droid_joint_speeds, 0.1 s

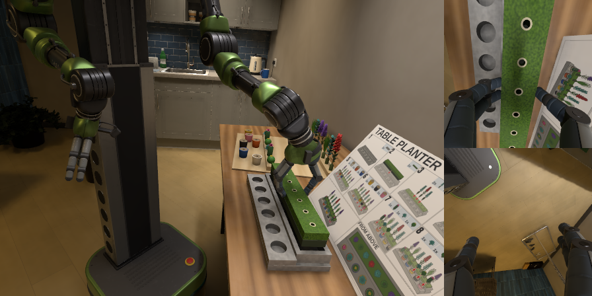R joints -2 -41 117 1 -107 34, 138 -267 118, 7 -35 -93, 89 -40 22, 126, tips 0 -75 146, 12 74 147, -12 74 147. L joints -19 19 58 -39 -62 -104, 591 109 93, -1 -1 -100, 74 68 -1, 49, tips 0 34 145, 12 -32 146, -12 -32 146. Torso joints 828. Base. Camera 796 -467 453, -58 71 -40, 75 65 6

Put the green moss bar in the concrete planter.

[0.00, 0.00, 0.00, 0.00, 0.00, 0.00, 0.00, 0.000, 0.000, 0.000, 0.000, 0.000, 0.000, 0.000, 0.000, 0.000, 0.00, 0.02, -0.12, -0.03, 0.08, 0.07, 0.73, 0.000, 0.000, 0.000, 0.000, 0.000, 0.000, 0.000, 0.000, 0.000, 0.000, 0.000, 0.000, 0.00]
